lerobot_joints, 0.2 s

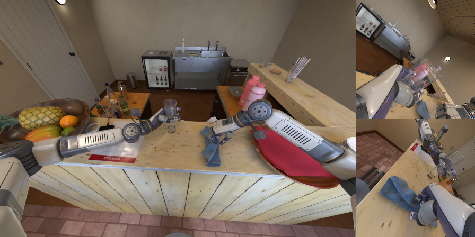R joints 56 54 -53 110 95 -73 -34, 477 -168 1131, 0 0 -100, 15 99 0, 11, tips 15 28 124, 15 65 126, 6 44 74, -10 41 63, -22 39 58. L joints 65 50 -87 110 131 14 27, 563 16 1210, 6 -100 -7, -100 -6 0, 27, tips 16 -33 122, 21 -95 127, 4 -54 124, -12 -73 122, -28 -77 109. Torso joints 866. Base. Head 2 42. Camera 133 3 1584, 74 3 -67, 4 -100 0
{"right_j1.pos": 55.8, "right_j2.pos": 54.3, "right_j3.pos": -53.3, "right_j4.pos": 110.2, "right_j5.pos": 94.6, "right_j6.pos": -72.6, "right_j7.pos": -34.4, "right_grip.pos": 12, "right_thumb_x.pos": 14.9, "right_thumb_y.pos": 28.0, "right_thumb_z.pos": 124.3, "right_index_x.pos": 15.0, "right_index_y.pos": 64.9, "right_index_z.pos": 125.6, "right_middle_x.pos": 6.2, "right_middle_y.pos": 43.7, "right_middle_z.pos": 73.7, "right_ring_x.pos": -9.9, "right_ring_y.pos": 41.3, "right_ring_z.pos": 63.1, "right_little_x.pos": -21.6, "right_little_y.pos": 39.4, "right_little_z.pos": 58.2, "left_j1.pos": 65.3, "left_j2.pos": 50.1, "left_j3.pos": -87.4, "left_j4.pos": 110.4, "left_j5.pos": 131.1, "left_j6.pos": 13.5, "left_j7.pos": 27.3, "left_grip.pos": 28, "left_thumb_x.pos": 15.6, "left_thumb_y.pos": -33.0, "left_thumb_z.pos": 122.0, "left_index_x.pos": 21.1, "left_index_y.pos": -95.4, "left_index_z.pos": 127.3, "left_middle_x.pos": 4.0, "left_middle_y.pos": -53.6, "left_middle_z.pos": 123.7, "left_ring_x.pos": -12.4, "left_ring_y.pos": -73.2, "left_ring_z.pos": 121.6, "left_little_x.pos": -27.8, "left_little_y.pos": -76.5, "left_little_z.pos": 108.9, "t1.pos": 866.0, "forward.pos": 0.0, "left.pos": 0.0, "turn_left.pos": 0.0, "pan.pos": 2.1, "tilt.pos": 42.2}

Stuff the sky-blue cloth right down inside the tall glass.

{"right_j1.pos": 56.3, "right_j2.pos": 54.2, "right_j3.pos": -53.1, "right_j4.pos": 110.3, "right_j5.pos": 94.9, "right_j6.pos": -73.1, "right_j7.pos": -34.0, "right_grip.pos": 16, "right_thumb_x.pos": 15.0, "right_thumb_y.pos": 25.0, "right_thumb_z.pos": 124.2, "right_index_x.pos": 15.1, "right_index_y.pos": 69.2, "right_index_z.pos": 125.3, "right_middle_x.pos": 5.7, "right_middle_y.pos": 43.6, "right_middle_z.pos": 74.1, "right_ring_x.pos": -9.9, "right_ring_y.pos": 41.2, "right_ring_z.pos": 64.3, "right_little_x.pos": -21.3, "right_little_y.pos": 39.6, "right_little_z.pos": 58.5, "left_j1.pos": 65.3, "left_j2.pos": 50.1, "left_j3.pos": -87.3, "left_j4.pos": 110.3, "left_j5.pos": 131.1, "left_j6.pos": 13.4, "left_j7.pos": 27.3, "left_grip.pos": 12, "left_thumb_x.pos": 16.1, "left_thumb_y.pos": -45.9, "left_thumb_z.pos": 118.3, "left_index_x.pos": 21.1, "left_index_y.pos": -91.6, "left_index_z.pos": 127.7, "left_middle_x.pos": 4.2, "left_middle_y.pos": -50.5, "left_middle_z.pos": 122.6, "left_ring_x.pos": -12.4, "left_ring_y.pos": -73.1, "left_ring_z.pos": 121.6, "left_little_x.pos": -27.6, "left_little_y.pos": -76.1, "left_little_z.pos": 109.0, "t1.pos": 866.0, "forward.pos": -0.1, "left.pos": -0.1, "turn_left.pos": 0.0, "pan.pos": 2.0, "tilt.pos": 42.2}
